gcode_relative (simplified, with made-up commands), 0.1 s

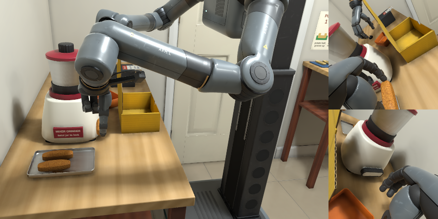R 551 -77 110, -1 0 -100, 72 69 0, 60, tips 17 9 124, 27 85 125, 6 85 125, -16 85 121. L 526 319 120, 1 -2 -100, -14 99 -3, 46, tips 16 -3 124, 27 -87 125, 6 -44 68, -13 -41 60. Base. Camera 518 987 462, -21 -88 -42, -98 20 5

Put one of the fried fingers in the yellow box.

T1 G91 G1 X0.0 Y0.0 Z0.0 A0.0 B0.0 C0.0 S59.7
T2 G91 G1 X-18.0 Y-1.4 Z12.9 A0.1 B-0.1 C-0.4 S31.7
